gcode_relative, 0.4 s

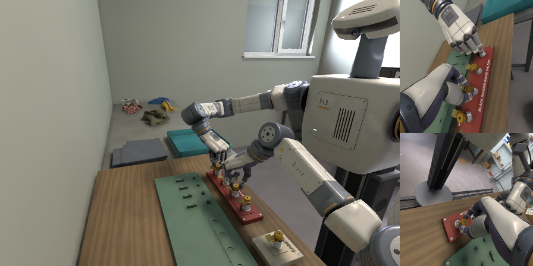R 429 -202 62, 0 0 -100, -65 76 0, 7, tips 15 30 125, 16 61 126, 6 44 74, -10 40 66, -22 39 60. L 429 -62 63, 0 0 -100, -64 76 0, 6, tips 15 -31 125, 15 -62 126, 6 -43 74, -10 -41 66, -21 -39 60. Base. Camera 740 439 457, -32 -88 -35, -94 34 0

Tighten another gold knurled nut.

T1 G91 G1 X0.0 Y0.0 Z-0.8 A-0.1 B-0.4 C-41.8 S0.0
T1 M100 (thumb) 0.7 6.2 -1.8
T1 M100 (index) 1.0 -5.2 -1.6
T1 M100 (middle) 0.1 0.6 -4.2
T1 M100 (ring) 0.1 0.0 -4.5
T1 M100 (little) 1.3 0.0 -4.3
T2 G91 G1 X-0.1 Y0.5 Z-0.8 A0.2 B0.3 C-41.3 S0.0
T2 M100 (thumb) 0.8 -7.4 -2.7
T2 M100 (index) 2.1 7.2 -2.7
T2 M100 (middle) 0.2 -0.1 -3.9
T2 M100 (ring) 0.1 0.1 -3.7
T2 M100 (little) 1.3 0.1 -2.8
